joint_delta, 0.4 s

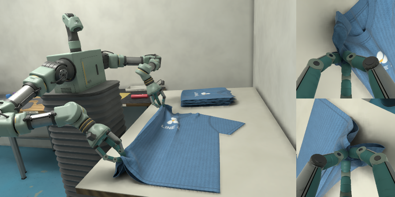R joints -14 72 -1 129 -164 62 32, 457 -418 78, 74 1 -67, -67 0 -74, 5, tips 0 -4 146, 10 8 147, -12 8 145. L joints 79 40 -94 132 -162 108 59, 452 148 79, 41 0 -91, 91 0 41, 5, tips 0 2 147, 3 -14 148, -14 -6 141. Torso joints 327. Base. Camera 823 -1019 471, -35 90 -27, 94 33 -12

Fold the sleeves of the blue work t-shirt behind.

R404445595523503536427517t500524484i470480476m525485481 L473501483534483517529515t500475483i471529472m515507491 B500500500
